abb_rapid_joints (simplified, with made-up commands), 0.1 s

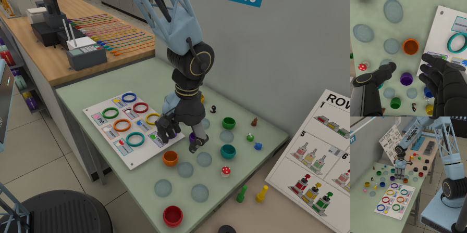R joints 39 38 25 116 -26 33 -109, 607 -182 73, -1 2 -100, -39 92 3, 62, tips 0 -44 176, 30 41 178, 0 41 178, -30 41 178. Torso joints 531. Base. Camera 381 -567 548, 35 67 -65, 90 -44 2
MoveAbsJ [38.8,37.8,24.6,116.2,-26.1,32.5,-109.2], v10, fine, tool0;
g_MoveTo 62.0;
Set_thumb [0.0,-44.5,175.7];
Set_index [30.3,40.8,178.0];
Set_middle [0.0,40.8,178.0];
Set_ring [-30.3,40.8,178.0];
Set_torso [530.7];
Set_base [0.0,0.0,0.0];

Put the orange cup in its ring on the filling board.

MoveAbsJ [38.5,37.7,24.2,116.2,-25.6,32.4,-108.0], v20, fine, tool0;
g_MoveTo 61.6;
Set_thumb [0.0,-43.9,175.6];
Set_index [30.3,41.0,178.0];
Set_middle [0.0,41.0,178.0];
Set_ring [-30.3,41.0,178.0];
Set_base [0.1,0.0,0.0];
